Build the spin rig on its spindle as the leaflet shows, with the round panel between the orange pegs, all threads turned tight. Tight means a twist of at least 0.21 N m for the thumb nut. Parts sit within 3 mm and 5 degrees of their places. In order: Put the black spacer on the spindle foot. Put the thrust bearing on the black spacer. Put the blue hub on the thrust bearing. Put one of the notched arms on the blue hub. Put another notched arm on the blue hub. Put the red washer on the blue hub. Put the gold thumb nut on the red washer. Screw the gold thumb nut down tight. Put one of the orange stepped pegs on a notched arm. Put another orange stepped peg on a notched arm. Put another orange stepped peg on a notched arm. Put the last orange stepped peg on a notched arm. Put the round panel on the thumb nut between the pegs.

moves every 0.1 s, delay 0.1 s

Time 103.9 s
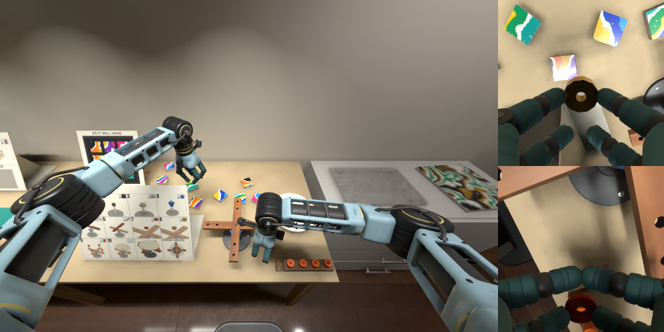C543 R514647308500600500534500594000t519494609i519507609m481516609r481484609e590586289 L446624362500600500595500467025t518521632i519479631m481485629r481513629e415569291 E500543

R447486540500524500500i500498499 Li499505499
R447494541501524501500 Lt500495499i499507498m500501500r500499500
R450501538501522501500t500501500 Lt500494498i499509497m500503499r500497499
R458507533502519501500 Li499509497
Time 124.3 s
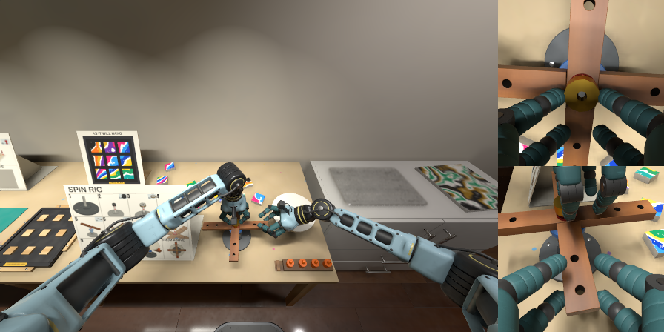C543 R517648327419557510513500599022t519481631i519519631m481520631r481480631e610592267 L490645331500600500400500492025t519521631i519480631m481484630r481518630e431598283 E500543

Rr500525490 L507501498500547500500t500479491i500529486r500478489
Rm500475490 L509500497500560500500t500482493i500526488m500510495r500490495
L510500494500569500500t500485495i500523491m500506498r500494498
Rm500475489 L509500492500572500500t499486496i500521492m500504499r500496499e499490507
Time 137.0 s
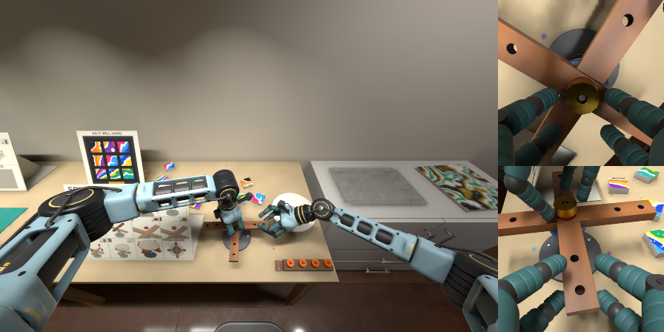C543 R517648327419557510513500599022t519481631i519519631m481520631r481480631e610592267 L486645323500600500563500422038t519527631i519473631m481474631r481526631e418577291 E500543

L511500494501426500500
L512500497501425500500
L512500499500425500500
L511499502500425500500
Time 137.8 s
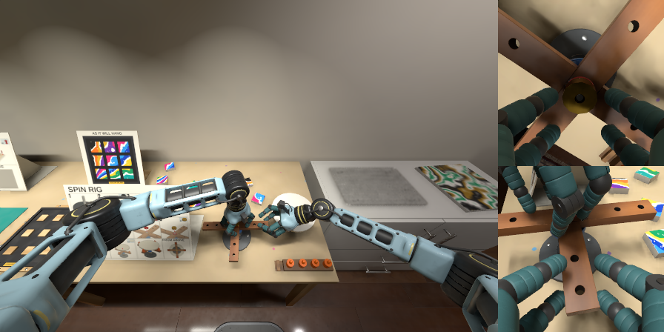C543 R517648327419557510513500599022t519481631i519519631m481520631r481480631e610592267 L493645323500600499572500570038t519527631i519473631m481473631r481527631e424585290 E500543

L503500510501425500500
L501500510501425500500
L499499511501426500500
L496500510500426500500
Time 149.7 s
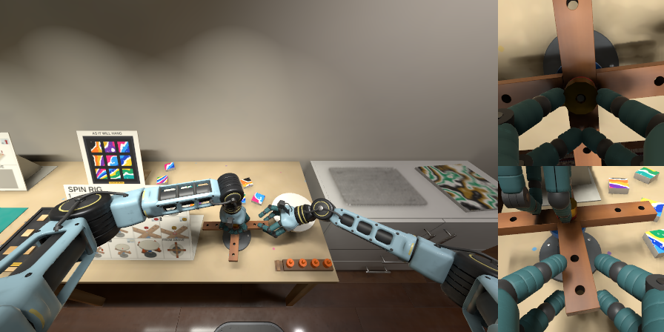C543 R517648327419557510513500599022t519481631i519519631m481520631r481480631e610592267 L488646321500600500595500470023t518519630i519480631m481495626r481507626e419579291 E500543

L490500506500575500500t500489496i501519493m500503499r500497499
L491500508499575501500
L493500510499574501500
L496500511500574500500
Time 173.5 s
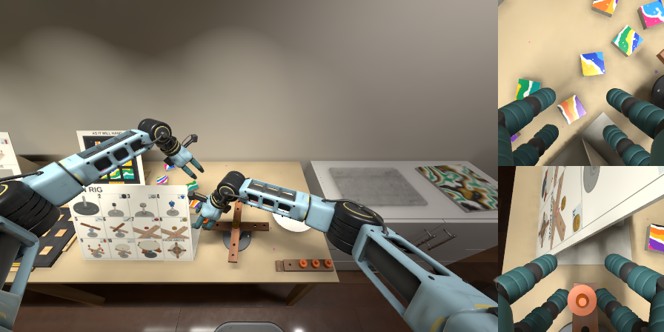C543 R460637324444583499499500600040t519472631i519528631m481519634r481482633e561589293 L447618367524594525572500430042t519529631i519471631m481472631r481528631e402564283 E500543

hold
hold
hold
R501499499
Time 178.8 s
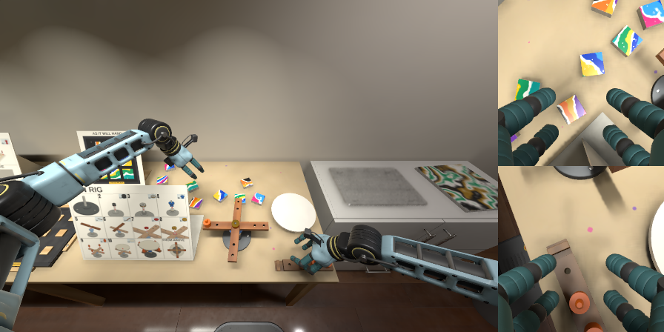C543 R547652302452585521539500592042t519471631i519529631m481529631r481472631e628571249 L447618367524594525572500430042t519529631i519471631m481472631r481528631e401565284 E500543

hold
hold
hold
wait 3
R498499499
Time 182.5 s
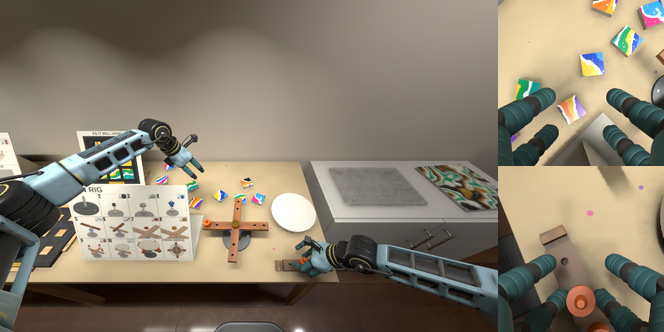C543 R548658301453586522542500591041t519471631i519528631m481518634r481481634e627574249 L447618367524594525572500430042t519529631i519471631m481472631r481528631e401565284 E500543

R474449521500506500500
R464456531500507500500
R458464538500507500500
R453472542500507500500
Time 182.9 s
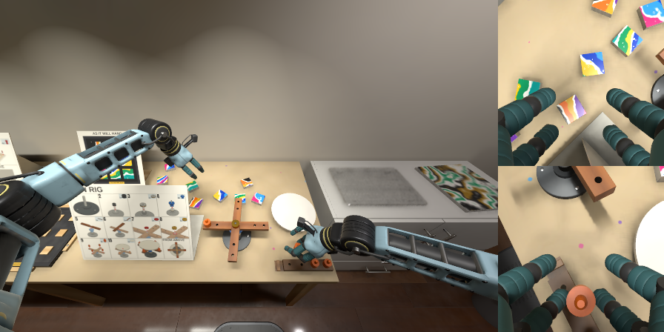C543 R540643308455586525548500588041t519471631i519528631m481518634r481481634e627573252 L447618367524594525572500430042t519529631i519471631m481472631r481528631e401565284 E500543

R451478543500508500500e465527552
R449483544501508500500
R449487544501508500500
R448491545501508500500
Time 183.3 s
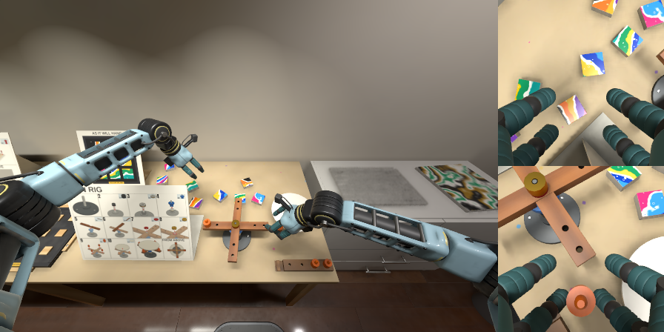C543 R524636322457586528555500583041t519471631i519528631m481518634r481481634e616582268 L447617367524594525572500430042t519529631i519471631m481472631r481528631e401564283 E500543

R448494545501508500500
R448497546501508500500
R449500546501508500500
R449503545501507501500
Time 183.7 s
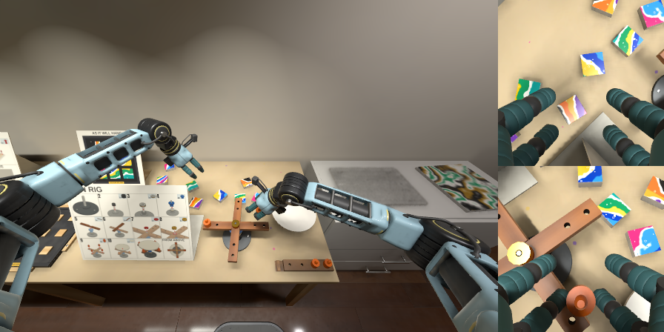C543 R507634337460586531562500578041t519471631i519528631m481518634r481481634e599587282 L447617367524594525572500430042t519529631i519471631m481472631r481528631e401564283 E500543

R450505544502507501500
R456507539502507500500
R465508531502506500500
R478506520
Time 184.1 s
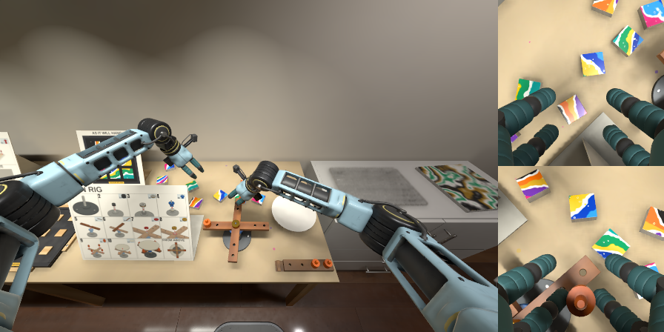C543 R491636351463586534568500573041t519471631i519528631m481518634r481481634e580588291 L447617367524594525572500430042t519529631i519471631m481472631r481528631e402564283 E500543

hold
hold
hold
hold
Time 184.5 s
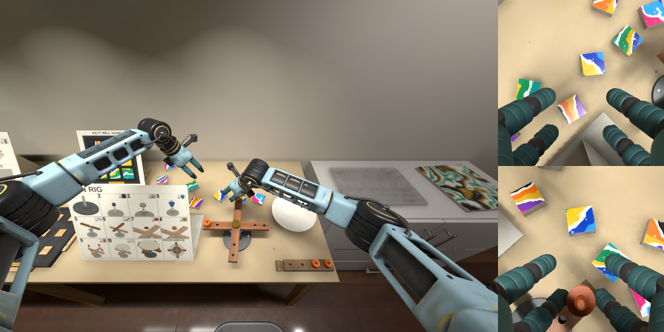C543 R487637355463586536570500572041t519471631i519528631m481518634r481481634e572588293 L447617366524594525572500430042t519529631i519471631m481472631r481528631e402564283 E500543

hold
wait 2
R502500499
hold
hold
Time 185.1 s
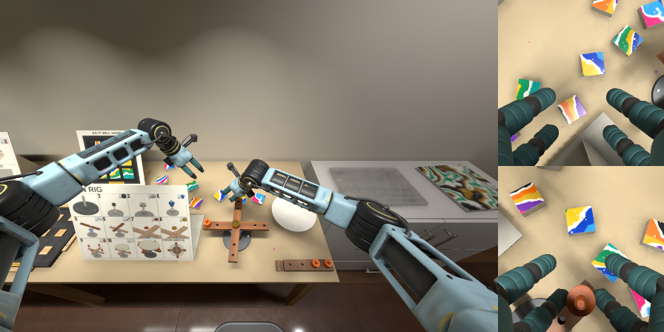C543 R487637355463586536570500572041t519471631i519528631m481518634r481481634e572588293 L447617367524594525572500430042t519529631i519471631m481472631r481528631e402564283 E500543

hold
R504499498
R505500497
R505501497
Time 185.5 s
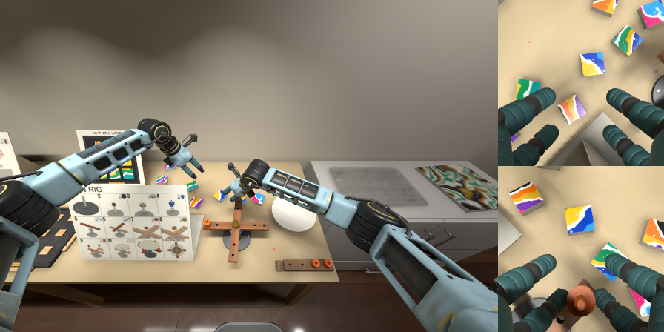C543 R488637354463586536570500572041t519471631i519528631m481518634r481481634e573588293 L447617367524594525572500430042t519529631i519471631m481472631r481528631e402564283 E500543

R504503498
R502506499
R502507499
R501508499
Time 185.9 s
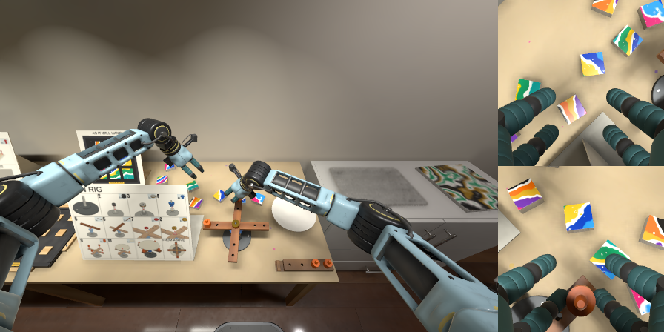C543 R489639354463586536570500572041t519471631i519528631m481518634r481481634e573589292 L447617367524594525572500430042t519529631i519471631m481472631r481528631e401564283 E500543

R501508499
R501510498
R501511498
hold
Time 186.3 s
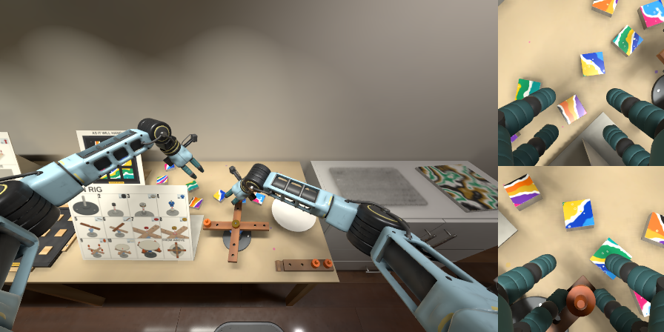C543 R489642354463586536570499572041t519471631i519528631m481518634r481481634e573590292 L447617367524594525572500430042t519529631i519471631m481472631r481528631e401564283 E500543

R501504499
hold
hold
hold
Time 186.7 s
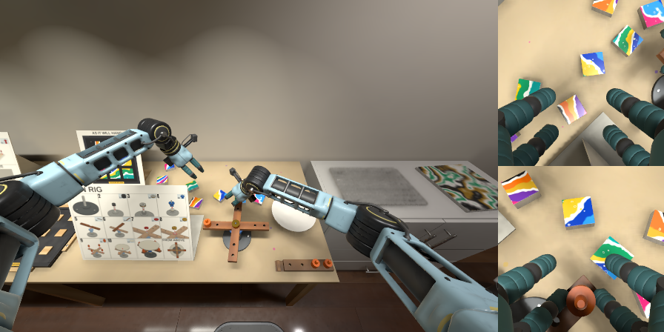C543 R489643354463586536570500572041t519471631i519528631m481518634r481481634e573590291 L447617367524594525572500430042t519529631i519471631m481472631r481528631e401564283 E500543

Rm500495499r500506499
Rm500499500r500499500
Rt500498500i500502500m500502500r500498500
Rt500495500i500505500m500504499r500496499
Rt500496500m500510498r500491498
Rt500501500i500501500m500512498r500489498
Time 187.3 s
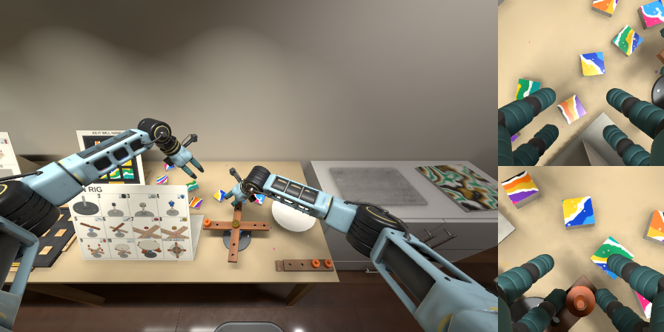C543 R489643354463586536570500572048t519468631i519532631m481523633r481477633e573590291 L447617367524594525572500430042t519529631i519471631m481472631r481528631e401564283 E500543

Rt500504500i500497500m500507498r500493498
Rr500498499
Rm500499499r500501499
hold
R501494499
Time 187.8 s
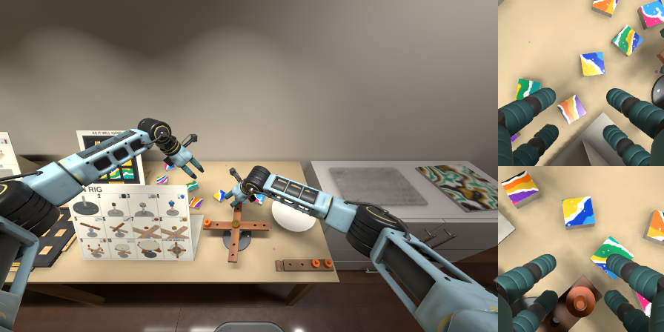C543 R489643354463586536570500572042t519471631i519529631m481529631r481471631e573590291 L447617367524594525572500430042t519529631i519471631m481472631r481528631e401564283 E500543

R501485499
R505474495
R513465489499499500500
R526466479499497500500
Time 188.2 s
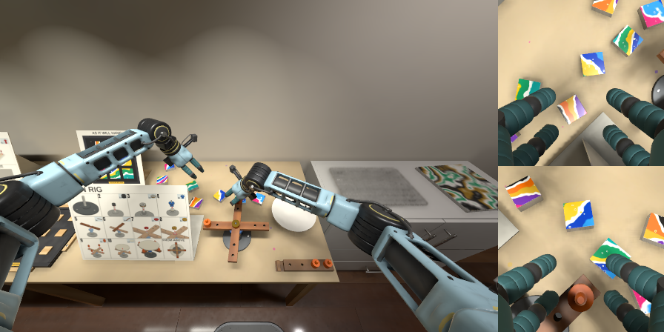C543 R489638354463586536570500572041t519472631i519529631m481529631r481471631e574589292 L447617367524594525572500430042t519529631i519471631m481472631r481528631e402564283 E500543

R540476469499494500500
R551489461499493499500
R557499456499492499500
R558504454498492499500
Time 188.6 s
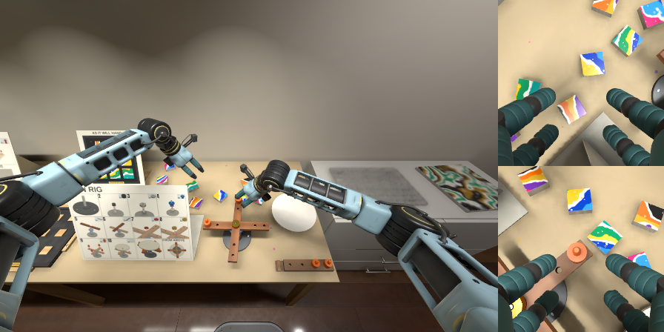C543 R502631345461586534566500575041t519472631i519529631m481529631r481471631e587587289 L447617367524594525572500430042t519529631i519471631m481472631r481528631e401564283 E500543

R558508454498492499500
R558510454498492498500
R557513454498492498500
R557515454498492498500
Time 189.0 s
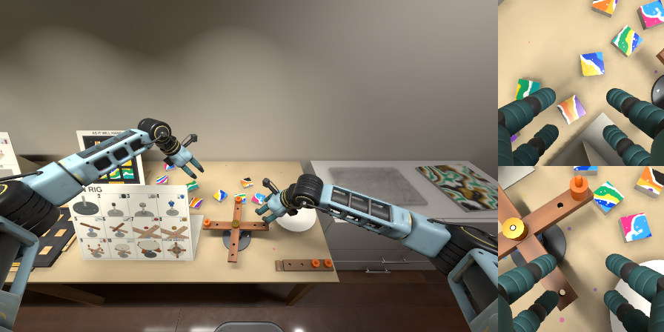C543 R523634329460587530558499581041t519472631i519529631m481529631r481471631e611583274 L447617367524594525572500430042t519529631i519471631m481472631r481528631e401564283 E500543

R557517455498492499500
R556519456499492499500
R555522456499492499500
R554526457499492499500
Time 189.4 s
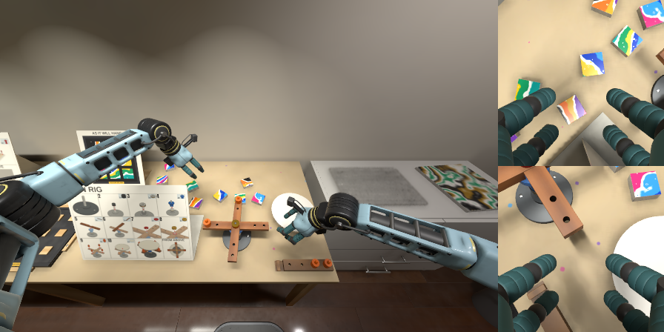C543 R540640316458587525551499586041t519472631i519529631m481529631r481471631e624575258 L447617367524594525572500430042t519529631i519471631m481472631r481528631e401564283 E500543

R553530458498492499500
R548532462499493499500
R540531469499494498500
R528525478499495498500
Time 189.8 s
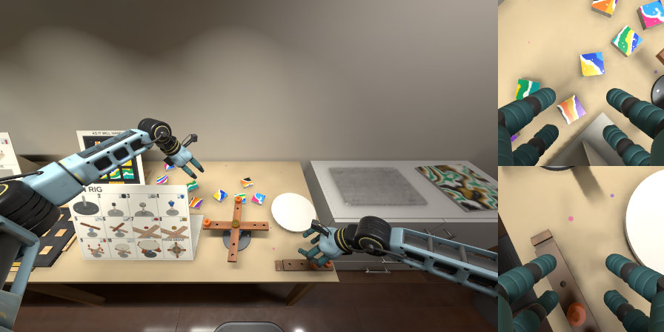C543 R555648305457588521544500590041t519472631i519529631m481529631r481471631e629568247 L447617367524594525572500430042t519529631i519471631m481472631r481528631e401564284 E500543

R516515487499497499500
hold
R502502497
hold
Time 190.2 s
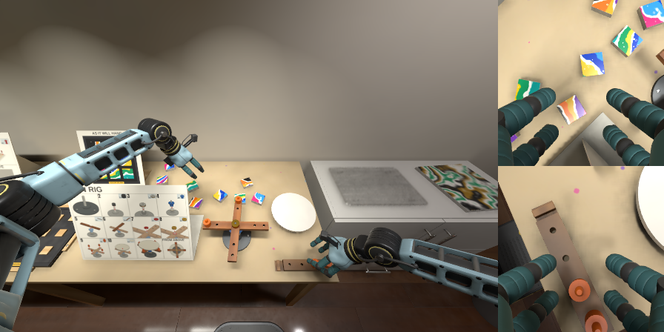C543 R560654301457588519541500591041t519472631i519529631m481529631r481471631e630565244 L447617367524594525572500430042t519529631i519471631m481472631r481528631e401564284 E500543

hold
hold
hold
R499499499
R498499499
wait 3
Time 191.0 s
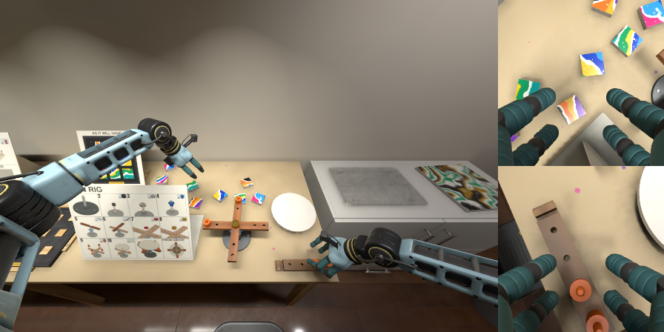C543 R560654300457588519541500591041t519472631i519529631m481529631r481471631e630565244 L447617367524594525572500430042t519529631i519471631m481472631r481528631e401564284 E500543

R498512499i500499500m500499500r500501500
R498523499
R498531499
R499529499501500500500
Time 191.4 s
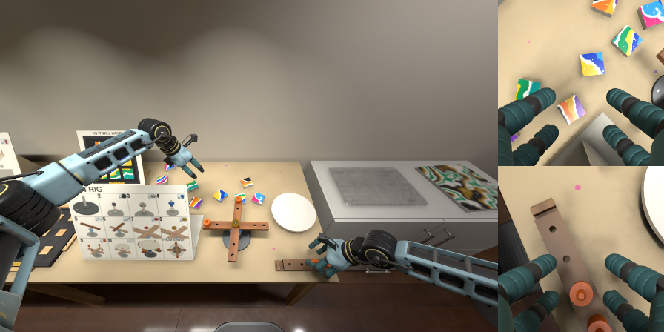C543 R560659301457588519541501591041t519472631i519528631m481528631r481472631e629569245 L447617367524594525572500430042t519529631i519471631m481472631r481528631e401564284 E500543

R499520499
hold
hold
hold
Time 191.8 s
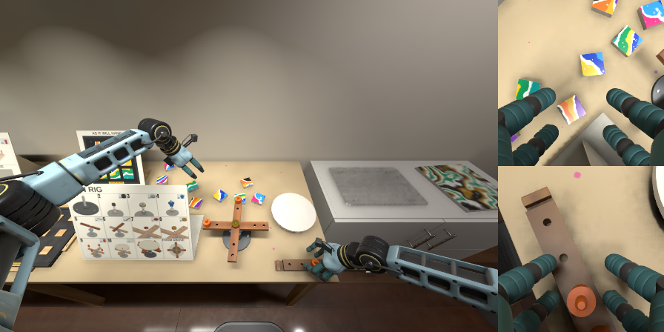C543 R559664300457588519541500591040t519472631i519528631m481528631r481472631e629572246 L447617367524594525572500430042t519529631i519471631m481472631r481528631e401564284 E500543

hold
Rm500491500r500508500
Rm500494502r500506502
Rm500494502r500506502
Rm500493501r500507501
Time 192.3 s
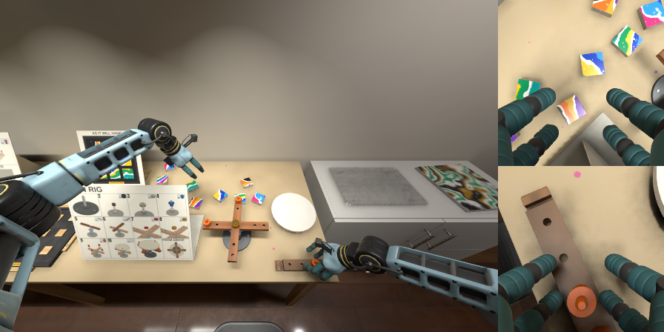C543 R559664300457588520541500591040t519472631i519528631m481523632r481477632e629572247 L447617367524594525572500430042t519529631i519471631m481472631r481528631e401564284 E500543

Rm500491500r500509500
Rm500490499r500510499
Rm500489498r500511498
Rm500489497r500511497
